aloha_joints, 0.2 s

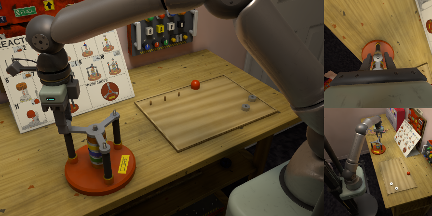R joints -41 38 17 74 -11 69 -3, 418 479 1012, 0 0 -100, 88 -48 0, 38. Torso joints 500. Base. Camera -211 582 1479, 70 -42 -58, -51 -86 1
[-0.721, 0.667, 0.300, 1.290, -0.197, 1.207, -0.045, 0.34, 0.500, 0.000, 0.000, 0.000]

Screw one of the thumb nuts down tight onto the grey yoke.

[-0.662, 0.681, 0.397, 1.291, -0.261, 1.215, -0.450, 0.34, 0.500, 0.000, 0.000, 0.000]
